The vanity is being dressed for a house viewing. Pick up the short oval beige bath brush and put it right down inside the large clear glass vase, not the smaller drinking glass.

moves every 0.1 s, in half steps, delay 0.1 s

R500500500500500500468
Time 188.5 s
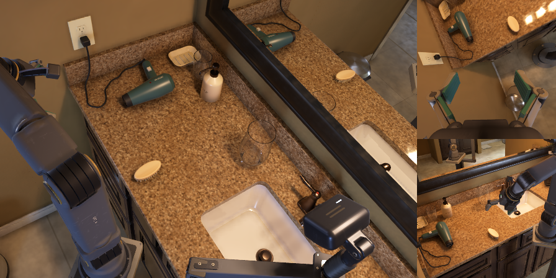C555 R428677396533585540517537409096e462636321

R512510503500508508500
R530526508499522520500
R545538512496534528500
R555546513494542534500
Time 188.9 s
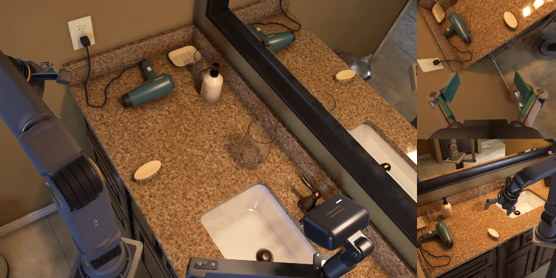C555 R434682397528590534498536407093e464636319

R561550515492548536500
R563550515490550536500
R561550515488550531500
R561550515486550529500
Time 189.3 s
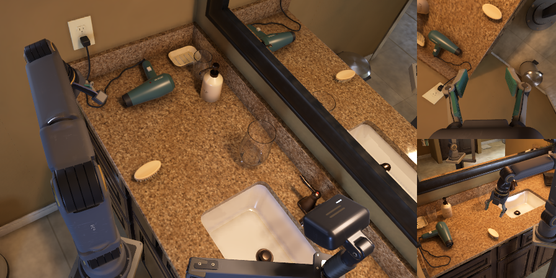C555 R447694401513597520455523414064e465636319

R561552515485552527500
R559550517485552525500
R559550517483552523500
R561552515479552523500
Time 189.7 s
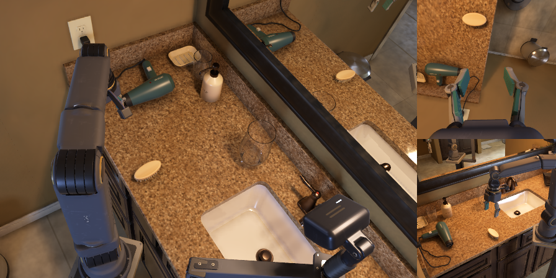C555 R461705405497600505422501438064e463637328

R559554515477552521500
R557554515475550517500
R557554515473550515500
R557554515471550512500
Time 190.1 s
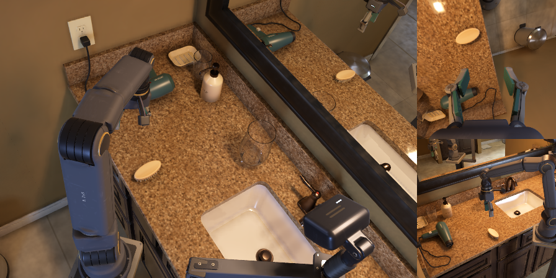C555 R474717408482598489405479475064e463640346

R555558513467550510500
R553560513465550510500
R549562513466548508500
R548564511464546504500
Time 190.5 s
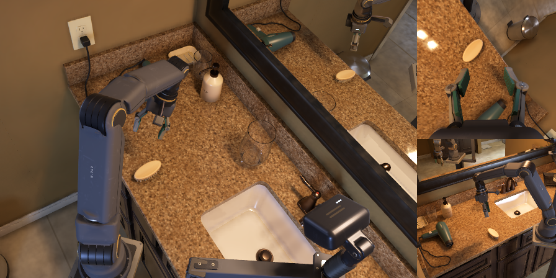C555 R487732411465590472407471524064e468651367

R544566508462546502500
R540570506460546502500e534578578
R532574504460544500500
R522576499458540498500
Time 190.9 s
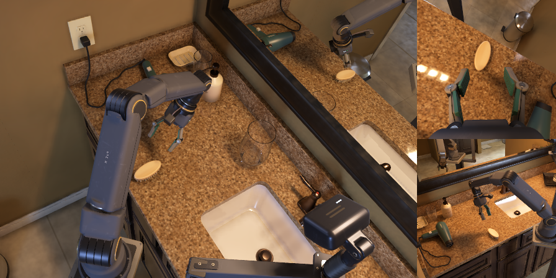C555 R495748412453578460422484561064e476668384

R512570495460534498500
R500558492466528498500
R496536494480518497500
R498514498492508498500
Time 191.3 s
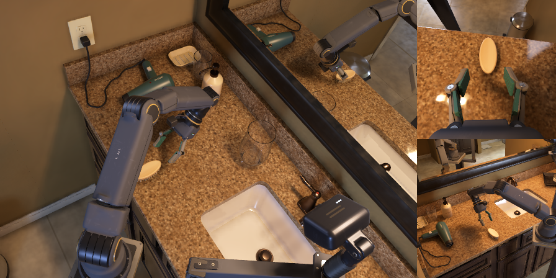C555 R495759411446570453435500576064e481682391

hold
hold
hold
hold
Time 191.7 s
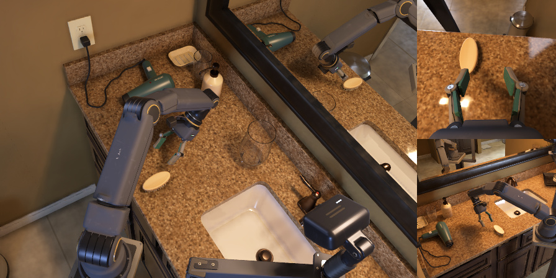C555 R495759411446570453435501576064e481682392

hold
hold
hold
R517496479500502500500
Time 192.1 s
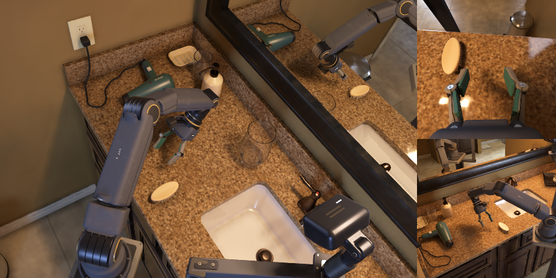C555 R495759411446570453435501576064e481682391

R536492456502504500500
R549486443502506500500
R551486437500506500500
R541498444500504498500e515488487
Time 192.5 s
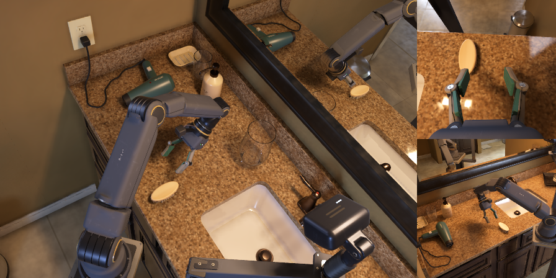C555 R505756399444570456438500578064e486677387

R526510457500502498500
R511510477
hold
R500500500500500500500
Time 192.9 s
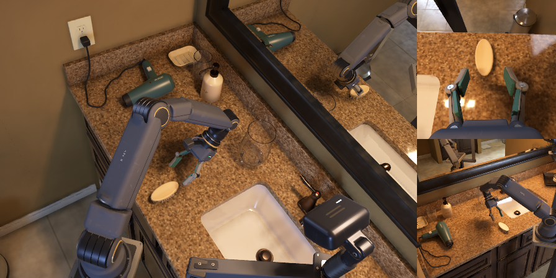C555 R509758393444571457439500579064e487676386

hold
R500504500
R497528490
R493550482
R491548483
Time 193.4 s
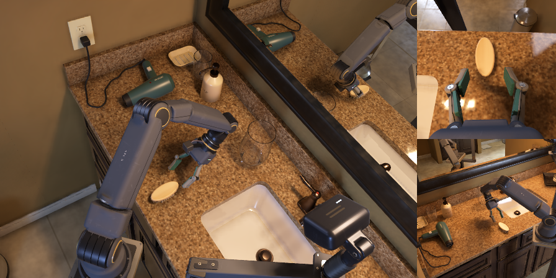C555 R508764391444571457439500579064e488678387

R491538489
R492526496
R494518498
hold
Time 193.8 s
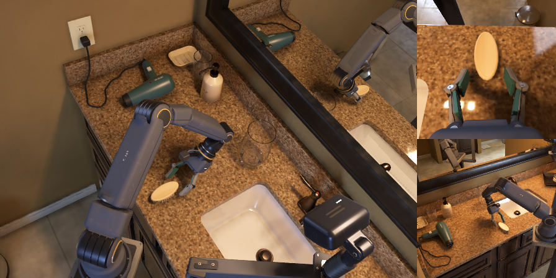C555 R506770390444570457439500579064e488681389

R500502500
R500500500500500500460
R500500500500500500460
R500500500500500500460
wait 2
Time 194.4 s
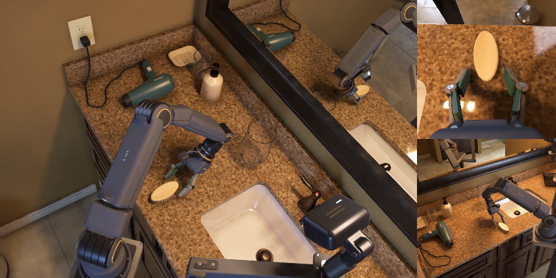C555 R506770390444570457439500579062e488681389

R500500500500500500460
R500500500500500500460
R500500500500500500460
R500500500500500500490
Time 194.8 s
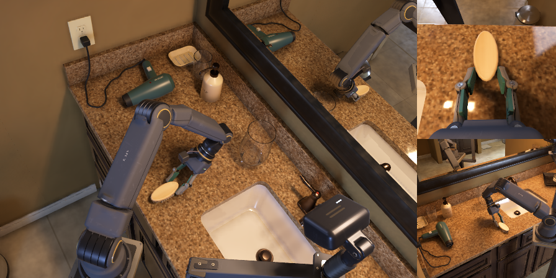C555 R506770390444570457439500579040e488681389

R500500500500500500490
R500500500500500500490
hold
hold
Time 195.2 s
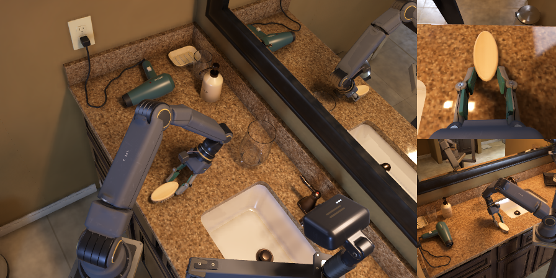C555 R506770389444570457439500579040e488681389

hold
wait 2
R510472509502500496500
R521440519506500492500
R529420526511500485500
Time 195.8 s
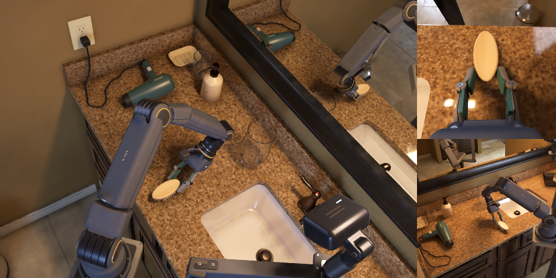C555 R508764392446573459439500579040e487677387

R533410526515500479500e472440468
R537406526519500477500
R541408528519500477500
R547410529517500475500
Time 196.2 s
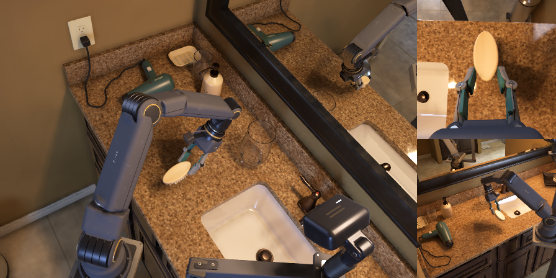C555 R517744398460587470439500579040e482663379

R551412527517500475500
R555416527519500475500
R559418529521500473500
R565422530521500473500
